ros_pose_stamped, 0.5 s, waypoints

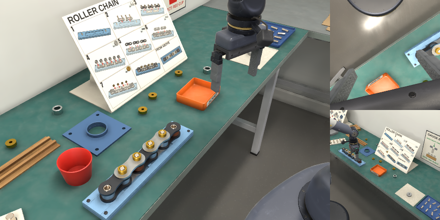R 392 -30 198, 0 0 -100, 0 100 0, 110. Base. Camera -37 472 593, 65 -46 -61, -58 -82 0
pose: {position: {x: 0.3922, y: -0.0302, z: 0.1985}, orientation: {x: 0.000, y: -1.000, z: 0.000, w: 0.000}}
gripper: {position: 0.1100}
base: {forward: 0.0000, left: 0.0000, turn_left: 0.000}

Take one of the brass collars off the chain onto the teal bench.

pose: {position: {x: 0.4010, y: -0.0082, z: 0.1867}, orientation: {x: -0.082, y: -0.997, z: -0.005, w: 0.001}}
gripper: {position: 0.0604}
